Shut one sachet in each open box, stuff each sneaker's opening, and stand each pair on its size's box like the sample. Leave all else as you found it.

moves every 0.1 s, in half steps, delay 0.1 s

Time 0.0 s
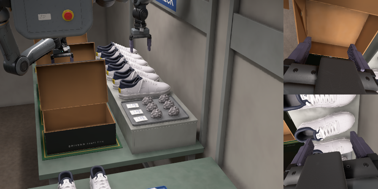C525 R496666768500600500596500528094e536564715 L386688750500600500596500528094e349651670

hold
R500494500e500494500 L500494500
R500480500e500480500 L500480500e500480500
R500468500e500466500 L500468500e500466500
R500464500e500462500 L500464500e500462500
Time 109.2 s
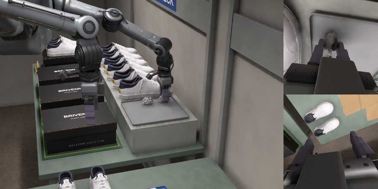C525 R458645525500600500502500400094e392546507 L528710698500600500523500403035e462607710

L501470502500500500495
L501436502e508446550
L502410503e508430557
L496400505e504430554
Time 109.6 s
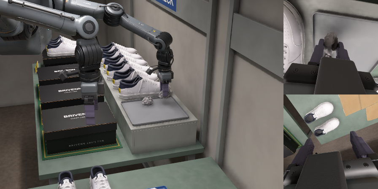C525 R458645525500600500502500400094e392546507 L528698698500600500523500403034e464597719

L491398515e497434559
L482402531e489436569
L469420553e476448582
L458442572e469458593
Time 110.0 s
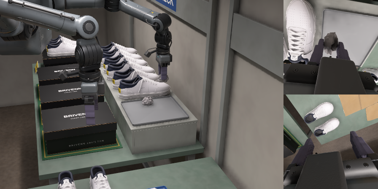C525 R458644525500600500502500400094e392546507 L524677705501600501523500403035e461584735

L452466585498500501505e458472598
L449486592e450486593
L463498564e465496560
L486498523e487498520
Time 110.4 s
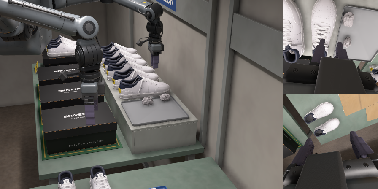C525 R458645525500600500502500400094e392546507 L514673723500600500523500403030e452580753

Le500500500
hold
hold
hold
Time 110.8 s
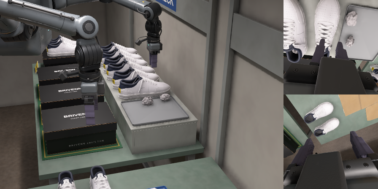C525 R458645525500600500502500400094e392546507 L514673723500600500523500403030e452580753

L514520484500492500526
L531540466500484500500
L542556450500480500500
L547568447500476500500
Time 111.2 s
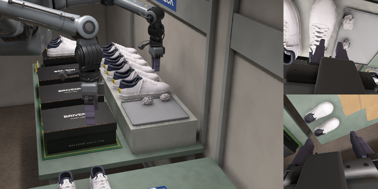C525 R458645525500600500502500400094e392546508 L520680716500600500533500406035e457585744

L546576449500476500500
L538574455502480499500
L524562471502486499500
L513548487
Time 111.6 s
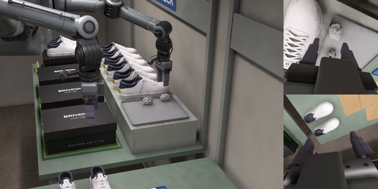C525 R458644524500600500502500400094e392546508 L528696707499600500547500412056e463597725

L508526497
hold
L500500500
hold
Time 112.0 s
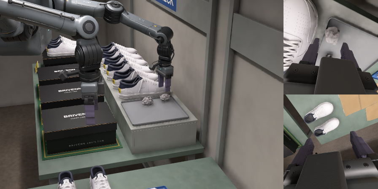C525 R458645525500600500502500400094e392546508 L528699706500600500547500412056e463600722

hold
L503500501500510500500
L503500501500522500500
L503500501500530500500
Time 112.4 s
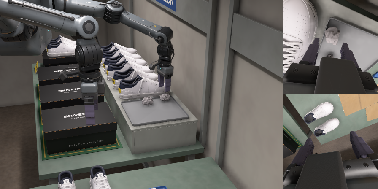C525 R458645525500600500502500400094e392546507 L529699706500600500540500408056e463600721

L504500502500534500500
L506500501500536500500
L504500500500534500500e502486496
L502500499500528500500
